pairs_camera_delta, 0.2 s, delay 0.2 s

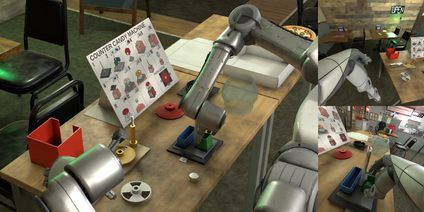R 151 98 1747, -26 64 72, 53 -53 66, 55, tips 13 15 134, 25 86 135, 7 86 135, -12 87 131. L -151 161 1049, 22 44 87, 91 22 -34, 104, tips 9 10 133, 25 -112 135, 6 -113 135, -11 -113 131. Base. Camera 1092, 0 -84 -54

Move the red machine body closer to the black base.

R: position x=-1 y=-59 z=-38 grip=+1 thumb thumb_x=+0 thumb_y=+0 thumb_z=+0 index index_x=+0 index_y=+0 index_z=+0 middle middle_x=+0 middle_y=+0 middle_z=+0 ring ring_x=+0 ring_y=+1 ring_z=+0 | L: position x=+0 y=+0 z=+0 thumb thumb_x=+0 thumb_y=+0 thumb_z=+0 middle middle_x=+0 middle_y=+0 middle_z=+0 | base forward=+0 left=+0 turn_left=+0.0
